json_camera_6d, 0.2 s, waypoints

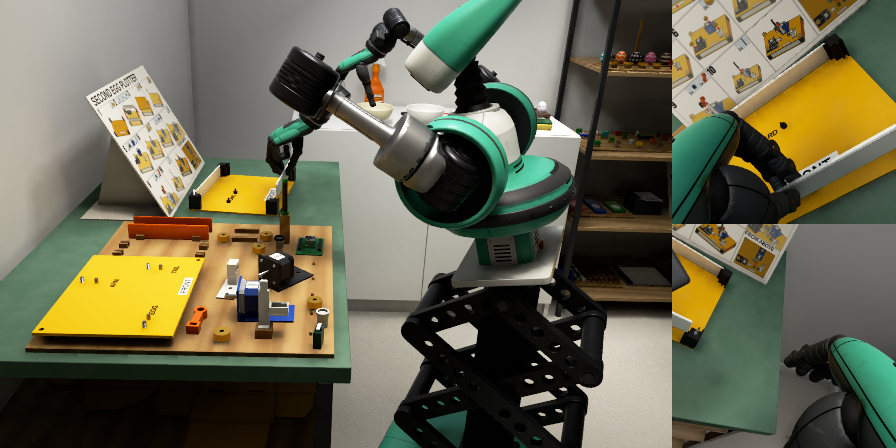R 37 -319 1639, -3 92 38, -95 -14 26, 96, tips 15 -12 123, 21 106 124, 4 106 125, -13 107 122, -28 104 102. L -120 -127 1504, -5 91 41, 100 7 -3, 0, tips 14 -40 124, 23 -53 126, 6 -54 125, -10 -43 56, -22 -42 51. Base. Camera 1378, 3 -92 -38
{"right": {"position": [0.037, -0.319, 1.639], "rotation": [-0.298, 0.357, -0.885, -0.954, -0.141, 0.264], "gripper": 0.096, "thumb": [0.015, -0.012, 0.123], "index": [0.021, 0.106, 0.124], "middle": [0.004, 0.106, 0.125], "ring": [-0.013, 0.107, 0.122], "little": [-0.028, 0.104, 0.102]}, "left": {"position": [-0.120, -0.127, 1.504], "rotation": [0.057, -0.411, 0.910, 0.997, 0.070, -0.031], "gripper": 0.000, "thumb": [0.014, -0.040, 0.124], "index": [0.023, -0.053, 0.126], "middle": [0.006, -0.054, 0.125], "ring": [-0.010, -0.043, 0.056], "little": [-0.022, -0.042, 0.051]}, "base": [0.000, 0.000, 0.000]}

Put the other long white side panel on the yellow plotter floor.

{"right": {"position": [0.037, -0.319, 1.639], "rotation": [-0.298, 0.357, -0.885, -0.954, -0.141, 0.264], "gripper": 0.096, "thumb": [0.015, -0.012, 0.123], "index": [0.021, 0.106, 0.124], "middle": [0.004, 0.106, 0.125], "ring": [-0.013, 0.107, 0.122], "little": [-0.028, 0.104, 0.102]}, "left": {"position": [-0.120, -0.127, 1.506], "rotation": [0.057, -0.407, 0.911, 0.997, 0.062, -0.034], "gripper": 0.000, "thumb": [0.016, -0.060, 0.116], "index": [0.020, -0.041, 0.121], "middle": [0.005, -0.044, 0.120], "ring": [-0.010, -0.043, 0.056], "little": [-0.022, -0.042, 0.051]}, "base": [0.000, 0.000, -0.001]}
